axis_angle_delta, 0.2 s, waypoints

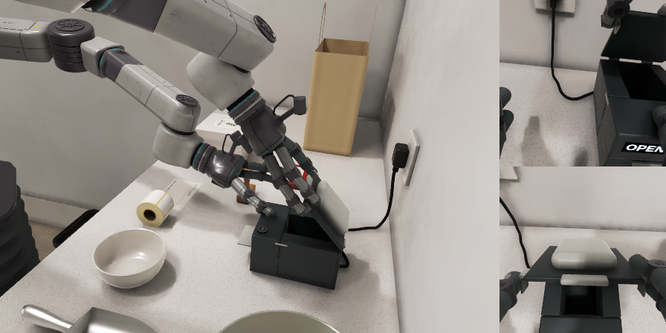R 632 -463 168, 48 -49 -73, -66 -75 7, 104, tips 0 -64 146, 12 51 148, -12 64 146. L 645 -359 89, 66 -69 -30, -71 -70 6, 126, tips 0 75 145, 12 -74 147, -12 -74 147. Camera 282 -865 474, 45 76 -47, 87 -49 4

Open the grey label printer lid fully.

right position: 1.6 -1.5 1.8; rotation: -0.72 -0.70 0.00 6.5; gripper: 9.0; thumb: 0.0 0.7 0.2; index: 0.0 0.2 0.0; middle: 0.0 -1.2 0.2
left position: 0.0 0.2 -0.6; rotation: 0.82 -0.58 0.02 3.3; gripper: 11.7; thumb: 0.0 -0.8 0.3
